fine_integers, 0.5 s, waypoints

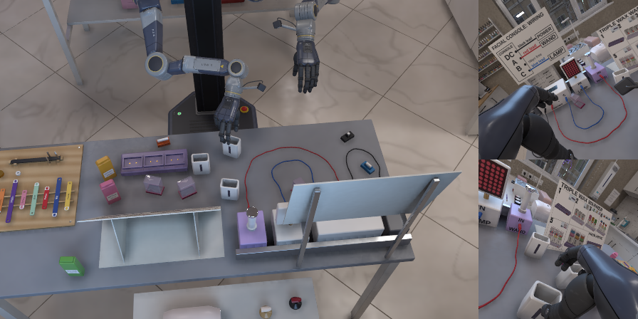R 594 79 121, 32 0 -95, 83 -47 28, 68, tips 15 5 125, 24 89 125, 6 88 125, -10 40 66, -21 39 59. L 492 326 274, 31 -13 -94, -95 -5 -31, 96, tips 15 12 123, 21 -106 124, 4 -106 125, -13 -107 122, -28 -104 102. Base. Camera 1639 39 1520, -55 4 -83, 8 100 -1
59402,7854,12101,25285,15104,4205,6805,1496,531,12454,2358,8865,12534,600,8807,12506,-971,4005,6602,-2123,3917,5939,49232,32556,27377,-21418,20733,-4857,9600,1503,1197,12309,2109,-10564,12424,398,-10618,12530,-1254,-10691,12154,-2813,-10437,10222,0,0,0

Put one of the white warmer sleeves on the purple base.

59292,7756,9858,25227,15070,4279,5492,1505,1185,12454,2356,8079,12534,597,8029,12509,-976,4013,6658,-2067,3920,5945,49217,32565,27382,-21421,20732,-4853,9600,1501,1195,12310,2112,-10563,12425,398,-10616,12531,-1257,-10692,12153,-2816,-10435,10223,2,0,0
